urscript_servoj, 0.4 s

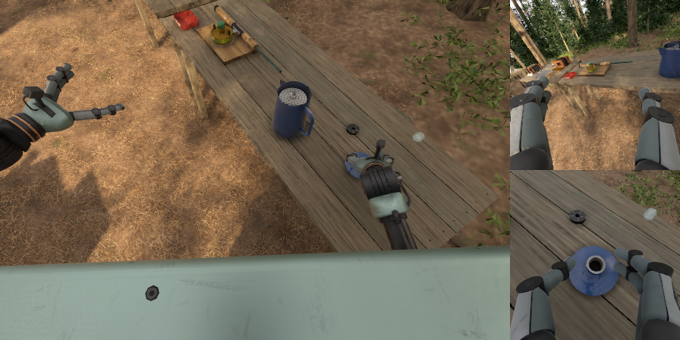R joints -17 18 116 -15 -57 120, 481 -383 82, 68 -35 -64, -32 -93 17, 56, tips 0 -37 145, 12 36 147, -12 36 146. L joints -18 75 104 -6 15 143, 576 390 304, 86 -48 -18, -51 -79 -35, 126, tips 0 75 145, 12 -74 147, -12 -74 147. Torso joints 772. Base. Camera 115 -2 715, 47 -2 -88, -4 -100 0
servoj([-0.3050, 0.3057, 2.0231, -0.2557, -1.0023, 2.0934]) # right
rq_move(142) # right
set_thumb([0.000, -0.037, 0.145]) # right
set_index([0.012, 0.036, 0.147]) # right
set_middle([-0.012, 0.036, 0.146]) # right
servoj([-0.3173, 1.3051, 1.8136, -0.1130, 0.2681, 2.5034]) # left
rq_move(0) # left
set_thumb([0.000, 0.075, 0.145]) # left
set_index([0.012, -0.074, 0.147]) # left
set_middle([-0.012, -0.074, 0.147]) # left
set_torso([0.772])
set_base([0.000, 0.000, 0.0000])

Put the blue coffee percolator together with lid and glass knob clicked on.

servoj([-0.3171, 0.3104, 2.0240, -0.2592, -0.9928, 2.1026]) # right
set_index([0.012, 0.037, 0.147]) # right
set_middle([-0.012, 0.036, 0.147]) # right
servoj([-0.3182, 1.3063, 1.8144, -0.1089, 0.2670, 2.5001]) # left
set_base([0.000, 0.000, -0.0001])
